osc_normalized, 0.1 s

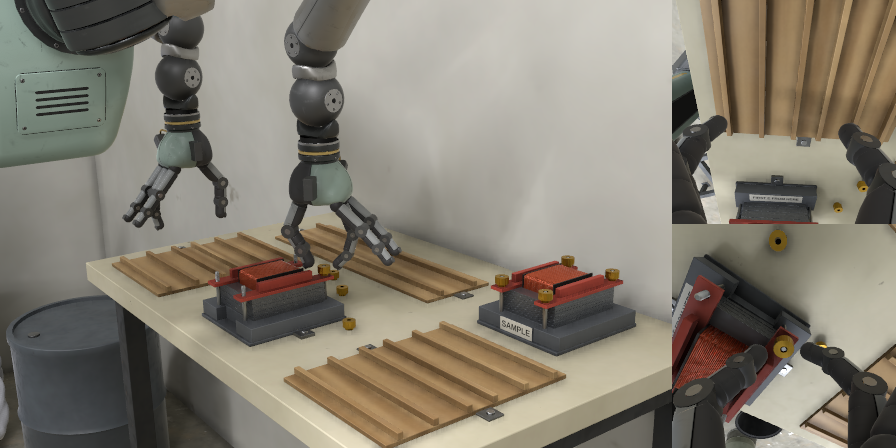R 425 -55 85, 1 0 -100, 65 -76 0, 28, tips 0 -24 145, 23 103 129, 0 22 146, -23 102 129. L 354 255 100, 0 0 -100, 100 1 0, 97, tips 0 58 145, 23 -101 131, 0 -57 147, -23 -101 130. Base. Camera -221 -1081 470, 53 81 -27, 83 -55 -3

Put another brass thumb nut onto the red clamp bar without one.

[0.000, 0.000, -0.023, 0.000, 0.000, 0.000, 0.56, 0.000, 0.000, 0.000, 0.000, 0.000, 0.000, 0.000, 0.000, 0.000, 0.000, 0.000, 0.000, 0.000, 0.000, 0.000, 0.000, 0.000, 0.000, -0.54, 0.000, 0.000, 0.000, 0.000, 0.000, 0.000, 0.000, 0.000, 0.000, 0.000, 0.000, 0.000, 0.000, 0.000, 0.000]
